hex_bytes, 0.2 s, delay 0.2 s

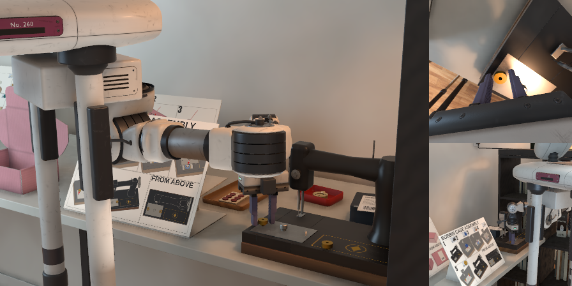R 114 580 1477, 1 100 0, 97 -1 25, 32. Base. Camera 1505, 0 26 97, 100 0 0

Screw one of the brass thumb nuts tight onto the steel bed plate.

80080180080C7FE2E7B45800800800
